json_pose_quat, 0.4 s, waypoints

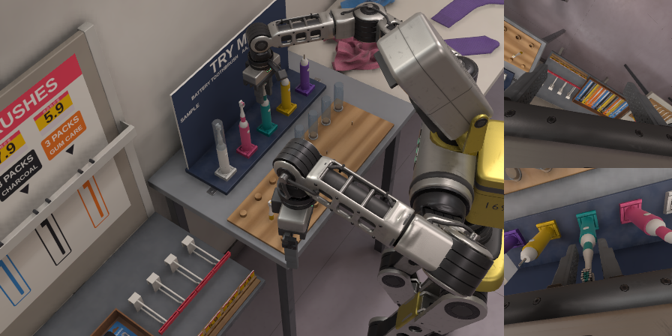R 551 -297 161, 0 0 -100, 37 93 0, 29. L 292 341 476, 0 0 -100, 0 100 0, 110. Base. Camera 114 1000 1514, 23 -59 -77, -96 -27 -8
{"right": {"position": [0.551, -0.297, 0.161], "rotation": [0.000, -0.187, -0.982, -0.001], "gripper": 0.029}, "left": {"position": [0.292, 0.341, 0.476], "rotation": [0.000, 0.000, 1.000, 0.000], "gripper": 0.110}, "base": [0.000, 0.000, 0.000]}

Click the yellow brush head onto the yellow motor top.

{"right": {"position": [0.520, -0.265, 0.177]}}
